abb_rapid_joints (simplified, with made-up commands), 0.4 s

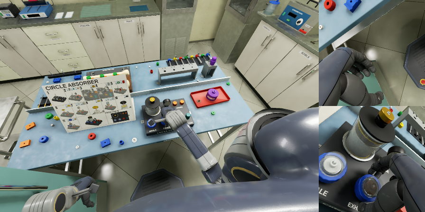R joints -27 -10 12 108 -13 -65 25, 410 -162 72, -1 0 -100, 99 -14 -1, 58, tips 15 10 124, 24 83 125, 6 83 125, -10 41 65, -22 39 58. L joints -26 -51 27 133 19 -76 7, 157 252 93, -47 0 -88, -88 0 47, 40, tips 15 -19 124, 21 -74 125, 4 -74 126, -12 -75 122, -27 -77 109. Torso joints 738. Base. Head -18 56. Camera 98 -22 737, 53 -17 -83, -31 -95 0
T_ROB_R: MoveAbsJ [-26.7,-10.2,12.3,108.3,-12.5,-64.7,25.1], v10, fine, tool0;
T_ROB_R: g_MoveTo 58.0;
T_ROB_R: Set_thumb [15.5,10.0,124.5];
T_ROB_R: Set_index [23.8,83.4,125.4];
T_ROB_R: Set_middle [6.0,82.6,124.9];
T_ROB_R: Set_ring [-9.9,40.9,65.3];
T_ROB_R: Set_little [-21.6,39.2,58.2];
T_ROB_L: MoveAbsJ [-25.7,-51.4,26.6,133.2,19.4,-76.2,6.9], v10, fine, tool0;
T_ROB_L: g_MoveTo 39.9;
T_ROB_L: Set_thumb [15.1,-19.4,124.5];
T_ROB_L: Set_index [20.9,-74.5,125.4];
T_ROB_L: Set_middle [4.2,-74.0,125.5];
T_ROB_L: Set_ring [-12.4,-75.2,121.7];
T_ROB_L: Set_little [-27.5,-77.3,109.1];
Set_torso [738.4];
Set_base [0.0,0.0,0.0];
Set_head [-18.3,56.3];

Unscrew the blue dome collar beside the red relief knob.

T_ROB_R: MoveAbsJ [-28.8,2.6,1.7,97.5,-36.6,-93.2,77.5], v150, fine, tool0;
T_ROB_R: Set_thumb [16.0,10.3,124.5];
T_ROB_R: Set_index [23.7,83.6,125.4];
T_ROB_R: Set_middle [6.0,82.8,124.9];
T_ROB_R: Set_ring [-9.9,40.5,65.6];
T_ROB_R: Set_little [-21.5,39.3,59.1];
T_ROB_L: g_MoveTo 40.3;
T_ROB_L: Set_thumb [15.3,-18.8,124.6];
T_ROB_L: Set_index [20.9,-73.9,125.9];
T_ROB_L: Set_middle [4.1,-74.0,125.6];
T_ROB_L: Set_ring [-12.4,-75.1,121.7];
T_ROB_L: Set_little [-27.4,-77.2,109.1];
Set_base [-0.1,0.0,0.0];
